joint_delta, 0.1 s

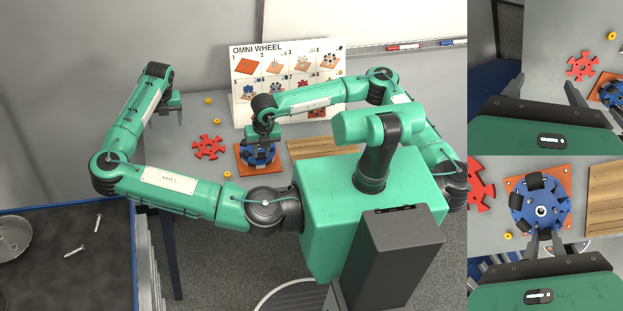R joints 91 -4 -92 93 -89 88 -83, 448 168 87, 0 0 -100, 0 -100 0, 27. L joints 106 69 -101 96 96 -93 27, 569 469 156, -1 0 -100, 0 -100 0, 85. Torso joints 566. Base. Camera -615 450 1362, 64 -11 -76, -17 -99 1

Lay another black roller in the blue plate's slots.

R493500493499493494500486 B500500500
